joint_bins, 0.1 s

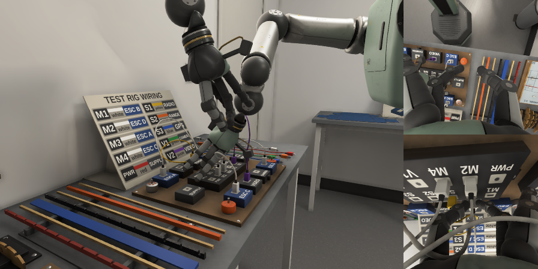R joints 100 -12 -121 90 -68 -21 111, 552 75 60, 53 -8 -84, 14 99 -1, 9, tips 0 -10 144, 23 94 136, 0 16 146, -23 94 136. L joints 133 39 -137 105 -78 45 45, 437 286 234, -35 -3 -94, 9 99 -7, 25, tips 0 22 145, 23 -103 129, 0 -20 147, -23 -102 129. Torso joints 722. Base. Camera 299 787 317, 35 -91 -21, -94 -35 0

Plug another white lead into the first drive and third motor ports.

128 128 128 127 128 128 128 0 128 128 128 128 128 128 128 128 128 128 128 128 128 128 128 128 128 128 128 51 128 128 128 128 128 128 128 128 128 128 128 128 128 128 128 128
